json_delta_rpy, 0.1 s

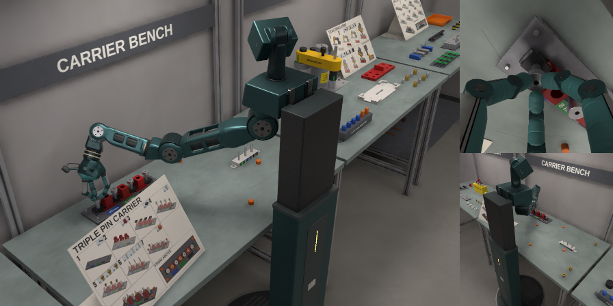R 516 427 87, 0 0 -100, 27 -96 0, 14, tips 0 -15 152, 13 8 152, -14 8 152. Base. Camera -882 1165 1174, 59 -62 -52, -73 -69 -1

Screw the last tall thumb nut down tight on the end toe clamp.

{"arm": {"position": {"x": 0.2, "y": -1.1, "z": -1.6}, "rotation": {"roll": -0.3, "pitch": 0.3, "yaw": 4.4}, "index": {"index_x": 0.7, "index_y": -0.1, "index_z": 1.2}}}
